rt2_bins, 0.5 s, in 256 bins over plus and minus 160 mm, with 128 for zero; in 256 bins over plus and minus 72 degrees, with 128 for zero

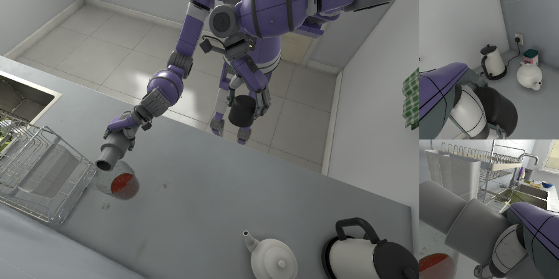R 613 -282 156, 45 -6 -89, 24 -95 18, 46, tips 15 13 125, 20 78 124, 4 70 125, -13 75 122. L 440 88 359, 29 2 -96, -22 -97 -9, 65, tips 16 -7 124, 21 -86 125, 4 -88 125, -12 -82 121. Camera 814 129 835, -45 -16 -88, -38 92 2

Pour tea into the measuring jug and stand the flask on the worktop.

0 128 128 128 128 128 128 171 128 128 128 128 128 128 128 128 128 128 128 128 128 128 128 128 128 128 124 128 128 128 128 128 128 128 128 128 128 128 128
